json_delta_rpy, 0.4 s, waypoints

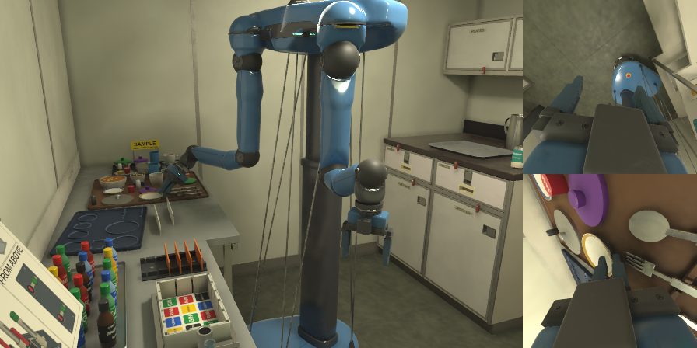R 290 -569 905, 69 -15 -71, -69 15 -71, 13. L 246 453 960, 0 0 -100, 34 -94 0, 94. Base. Camera 1083 988 1445, -64 -72 -26, -75 67 -1

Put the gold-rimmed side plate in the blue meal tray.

{"right": {"position": {"x": 0.2, "y": 0.0, "z": -0.5}, "grip": 0.12}, "left": {"position": {"x": 0.1, "y": 0.2, "z": -0.1}}, "base": {"forward": 0.0, "left": 0.1, "turn_left": 0.0}}
